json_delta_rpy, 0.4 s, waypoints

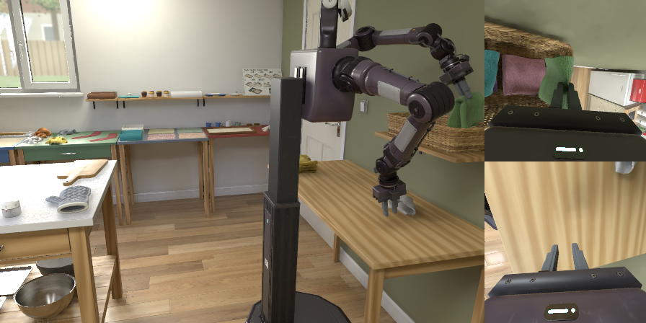R 249 -240 120, 26 14 -96, 97 -5 26, 26. L 564 -188 548, 28 -45 -85, -1 -88 47, 8. Base. Camera -589 -1359 676, 21 94 -27, 98 -22 0

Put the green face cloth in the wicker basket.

{"right": {"position": {"x": -0.1, "y": -0.1, "z": 0.0}}, "left": {"position": {"x": -1.0, "y": -24.0, "z": -49.6}, "rotation": {"roll": 1.1, "pitch": 1.6, "yaw": -0.6}, "grip": 0.04}, "base": {"forward": 0.0, "left": 0.1, "turn_left": 0.0}}
